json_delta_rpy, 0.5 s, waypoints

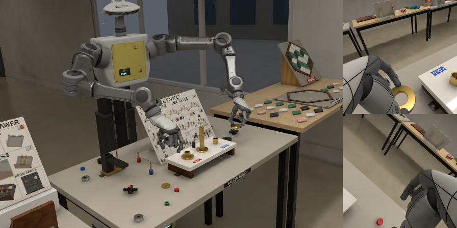R 811 -264 172, -1 0 -100, 97 25 -1, 38, tips 13 14 127, 16 88 129, 6 47 80, -11 43 71. L 704 242 113, -2 -42 -91, -100 7 -1, 28, tips 15 -20 124, 21 -80 125, 7 -49 68, -11 -46 60. Base. Camera 1820 -1029 717, -76 58 -30, 62 78 -6

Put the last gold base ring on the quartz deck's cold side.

{"right": {"position": {"x": 0.5, "y": 0.0, "z": -0.3}, "thumb": {"thumb_x": -0.1, "thumb_y": -0.3, "thumb_z": 0.4}, "index": {"index_x": 0.2, "index_y": 0.5, "index_z": -0.4}, "middle": {"middle_x": 0.0, "middle_y": 0.0, "middle_z": -0.4}, "ring": {"ring_x": 0.0, "ring_y": 0.0, "ring_z": 0.1}}, "left": {"position": {"x": 5.1, "y": -116.8, "z": 11.3}, "rotation": {"roll": 0.0, "pitch": 0.2, "yaw": -6.3}, "grip": 0.12, "thumb": {"thumb_x": 4.0, "thumb_y": -29.0, "thumb_z": -9.0}, "index": {"index_x": 1.8, "index_y": 29.4, "index_z": -14.4}, "middle": {"middle_x": 0.0, "middle_y": 0.2, "middle_z": 0.6}, "ring": {"ring_x": 0.0, "ring_y": 0.8, "ring_z": 0.6}}}
